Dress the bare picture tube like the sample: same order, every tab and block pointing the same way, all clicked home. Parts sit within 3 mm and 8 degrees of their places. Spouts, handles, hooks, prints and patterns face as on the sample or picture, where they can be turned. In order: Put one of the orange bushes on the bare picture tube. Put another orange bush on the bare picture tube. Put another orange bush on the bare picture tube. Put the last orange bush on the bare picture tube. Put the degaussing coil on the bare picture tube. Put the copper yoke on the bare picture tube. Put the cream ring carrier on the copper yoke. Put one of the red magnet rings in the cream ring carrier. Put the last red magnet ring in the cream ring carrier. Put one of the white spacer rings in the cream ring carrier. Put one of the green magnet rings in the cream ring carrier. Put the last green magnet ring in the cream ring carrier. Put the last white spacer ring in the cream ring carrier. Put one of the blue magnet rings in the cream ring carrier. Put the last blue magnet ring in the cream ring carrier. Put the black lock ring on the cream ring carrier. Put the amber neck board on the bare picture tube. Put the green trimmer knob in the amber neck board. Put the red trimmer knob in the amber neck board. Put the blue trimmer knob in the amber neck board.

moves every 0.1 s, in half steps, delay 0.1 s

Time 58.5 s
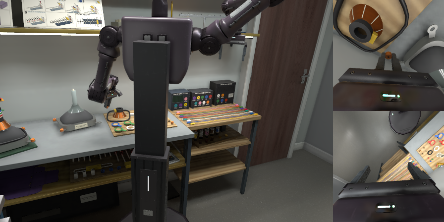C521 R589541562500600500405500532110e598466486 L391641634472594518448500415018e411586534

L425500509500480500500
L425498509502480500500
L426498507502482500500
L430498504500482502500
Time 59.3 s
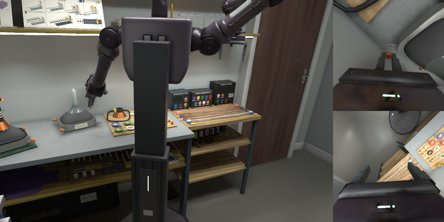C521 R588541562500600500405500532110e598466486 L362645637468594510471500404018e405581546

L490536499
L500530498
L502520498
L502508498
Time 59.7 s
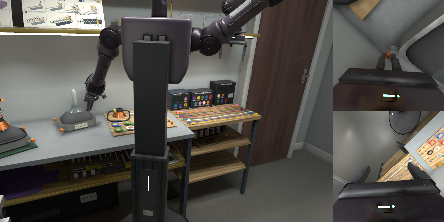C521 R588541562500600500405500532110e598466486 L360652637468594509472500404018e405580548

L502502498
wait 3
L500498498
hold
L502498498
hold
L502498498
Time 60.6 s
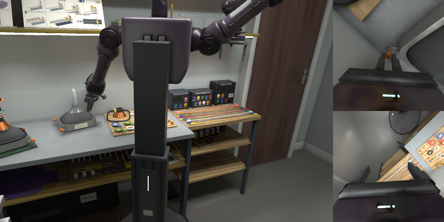C521 R588541562500600500405500532110e598466486 L360652637468594509472500404018e405580548

hold
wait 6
L502504498500498502500
L504512498
L502514498
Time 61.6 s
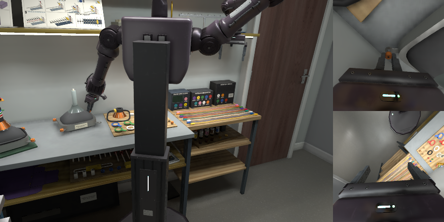C521 R588541562500600500405500532110e598466486 L361654637467594509473500404018e405580548

L502514498
L502512498
L500516496
L500518496
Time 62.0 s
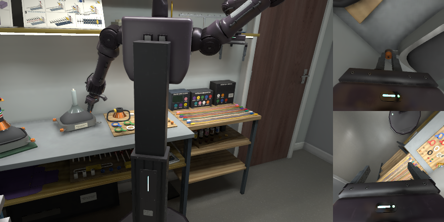C521 R589541561500600501405500532110e598466486 L361655637467594509473500404018e405580549

L498510500
hold
hold
L500512498
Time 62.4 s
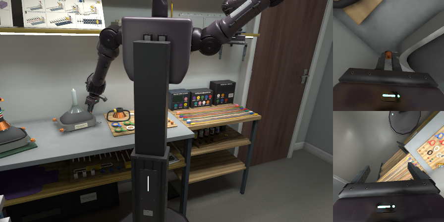C521 R589541562500600500405500532110e598466486 L361656637467594509473500404018e405580549

L500522498
L500528498
L500534498
L500536498
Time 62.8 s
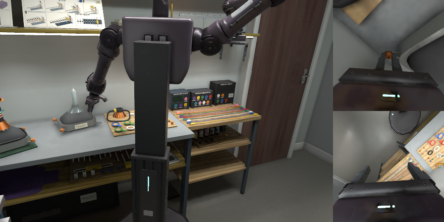C521 R590542561500600501405499532110e598466486 L361656637466594510473500404018e405579550

L500534498
L500524498
L502512498
L502502498
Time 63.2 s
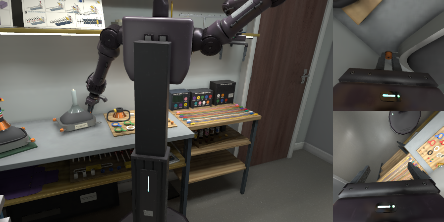C521 R589541561500600500405500532110e598466487 L361656637466594509473500404018e405580550

L502492498
L502490498
hold
hold
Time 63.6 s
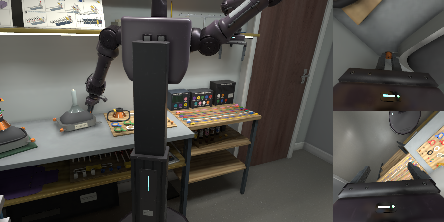C521 R588541562500600500405500532110e598466486 L361656637467594509473500404018e405580549

hold
hold
L502490500500500500510
hold
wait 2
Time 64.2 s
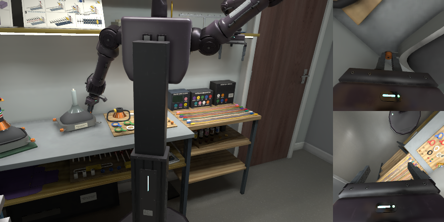C521 R588541562500600500405500532110e598466486 L361656637468594509473500404018e405580549

hold
L503502494
hold
hold
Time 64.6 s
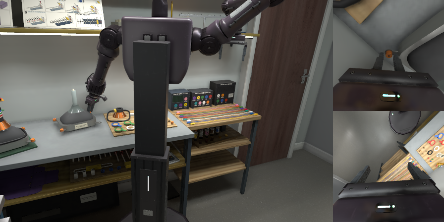C521 R589541562500600500405500532110e598466486 L361655637467594509473500404028e405580549

hold
hold
hold
L502488498
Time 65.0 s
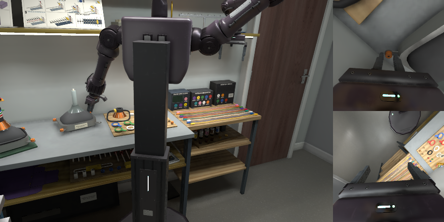C521 R588541562500600500405500532110e598466486 L361655637467594509473500404028e405580549

L502474498
L502456498
L506442497500502500506
L519448494500506500500
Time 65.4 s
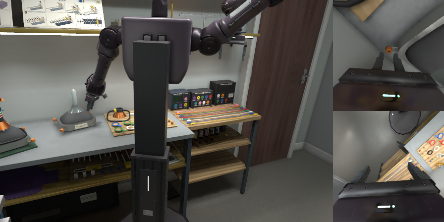C521 R588541562500600500405500532110e598466486 L362646637467594509472500404028e406581546

L539464491500512500500
L567482488500520500500
L589496485500526500500e513514460
L601500482500530500500e511512458
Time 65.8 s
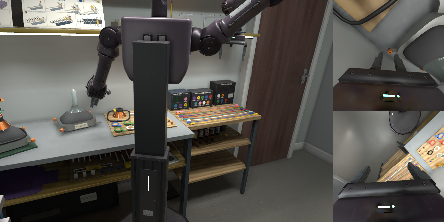C521 R589541562500600500405500532110e598466486 L376642635469594514459500409034e409584539

L606500479500532500500
L608500479500534500500
L609500481500534500500
L609500481500534498500
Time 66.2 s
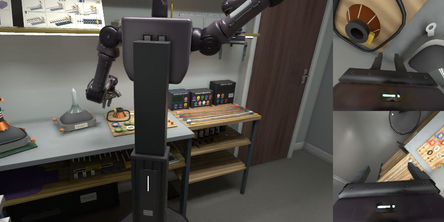C521 R589541562500600500405500532110e598466486 L400642631473594522437500423034e411586529

L609502481500532498500
L609500481500532500500
L606500479500534500500
L609500481500534500500
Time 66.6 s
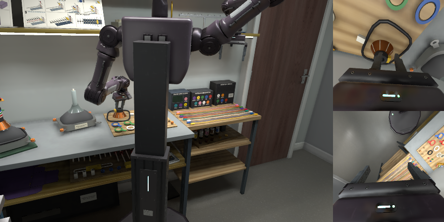C521 R589541562500600500405500532110e598466486 L424642627479594528419500441034e410586526

L609500481500532498500
L609500481500532498500
L610500479500534500500
L608500479500534500500
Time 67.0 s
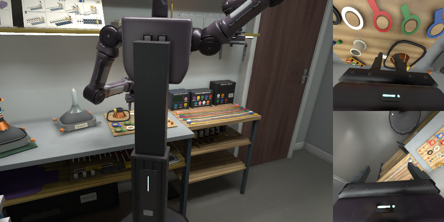C521 R589541562500600500405500532110e598466486 L449642623487594532407499464034e409585529

L606500479500534498500e506500537
L608500479500534498500e515500541
L608500479500532498500e525502539
L610500479500532498500e533506538
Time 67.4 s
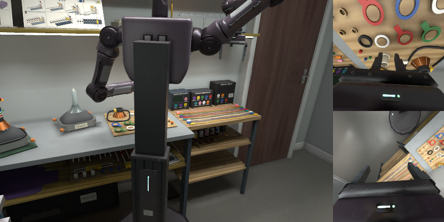C521 R589541562500600500405500532110e598466486 L474643619496594534401500489034e411585538

L610498479500534500500e539506538
L610498479500534500500
L606500477500532498500
L596502479500530498500
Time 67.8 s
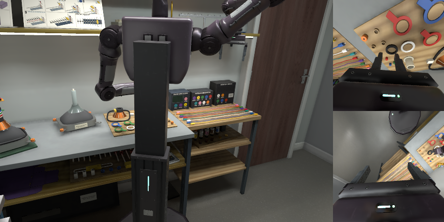C521 R589541562500600500405500532110e598466486 L499643615504594534401499514034e421586547

L584508482500526498500
L561524487500520498500
L539538491502514498500
L517536494
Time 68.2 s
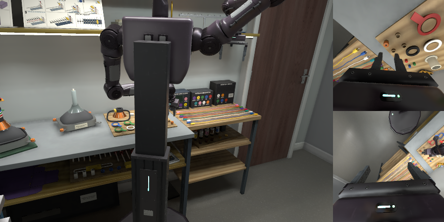C521 R589541562500600500405500532110e598466486 L514648612510594533405500530034e429585552

L504526498500502500500
hold
L498502498
hold
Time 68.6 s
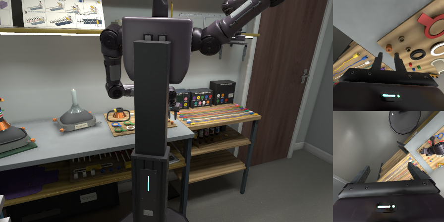C521 R589541562500600500405500532110e598466486 L514652612510594533405500531034e429585553

hold
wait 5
L496504498
L496512498500500498500
L498522498
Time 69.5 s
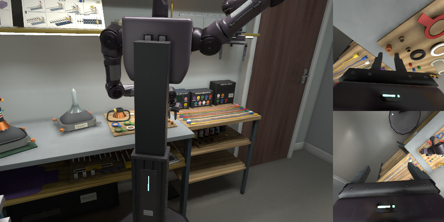C521 R589541562500600500405500532110e598466486 L514653612510594533405500531034e429585553

L498530498
L498524500
L498514500
L500506498
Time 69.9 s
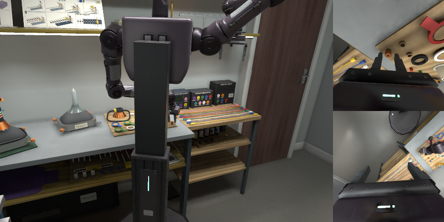C521 R589541562500600500405500532110e598466486 L514658612511594533405500531034e430585554

hold
hold
L496498498500500500466
hold
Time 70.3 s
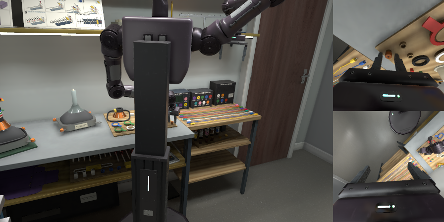C521 R589541562500600500405500532110e598466486 L514659612511594533405500531034e430585554

L498500498
hold
hold
hold
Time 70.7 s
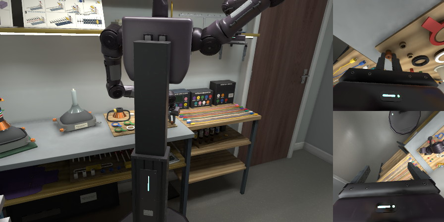C521 R589541562500600500405500532110e598466486 L514659612511594533405500531019e430585554

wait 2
L498488498
L498476498
L494460497500498500500
L484450498500496500500
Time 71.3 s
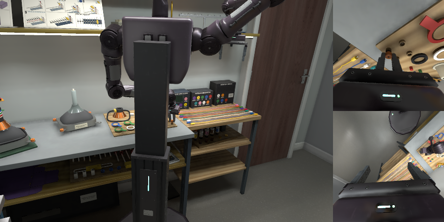C521 R589541562500600500405500532110e598466486 L514654612511594533405500530019e429585553

L463460496500492500500e472502487
L441478493500486500500e460500483
L429488494500482500500
L423494493500482500500
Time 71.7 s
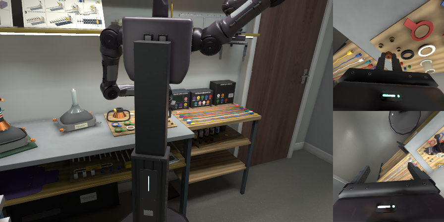C521 R589541562500600500405500532110e598466486 L502648611508594533402501521019e420585548

L420494491500482500500
L422494491500482500500
L422496491500480500500
L422496491500480500500
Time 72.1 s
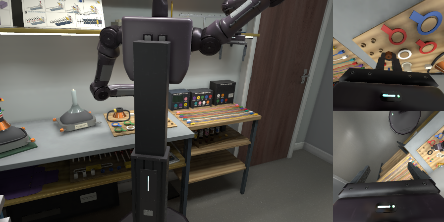C521 R589541562500600500405500532110e598466486 L485647609503594534400501507019e410584540

L423496493500482502500
L421494493500482502500
L420494491502480500500
L422496491502480500500
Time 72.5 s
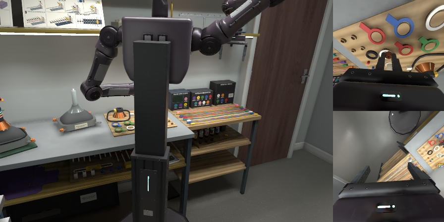C521 R589541562500600500405500532110e598466486 L468646607498594534400501492019e401581531

L422496491500482500500e471486463
L422496491500482500500
L422496491500482500500
L422496491500480500500
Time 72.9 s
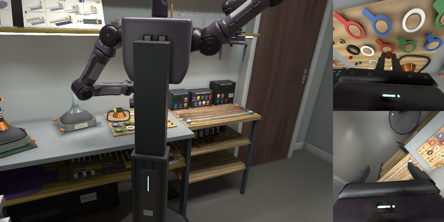C521 R589541562500600500405500532110e598466486 L451645606493594534402501478019e395578521

L422494491500480502500
L422494491500482502500
L422496491500482500500
L422496491500480500500
